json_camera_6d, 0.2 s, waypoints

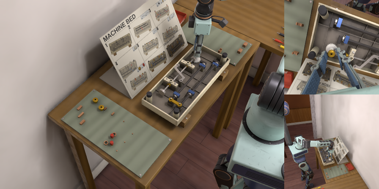R 230 -189 1390, 1 61 79, -9 79 -61, 30. Base. Camera 1093, -1 -61 -79
{"arm": {"position": [0.230, -0.189, 1.390], "rotation": [0.996, 0.064, -0.058, -0.086, 0.791, -0.606], "gripper": 0.030}, "base": [0.000, 0.000, 0.000]}

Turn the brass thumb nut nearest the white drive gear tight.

{"arm": {"position": [0.230, -0.189, 1.390], "rotation": [0.924, -0.308, 0.228, 0.383, 0.731, -0.565], "gripper": 0.030}, "base": [0.000, 0.000, 0.000]}
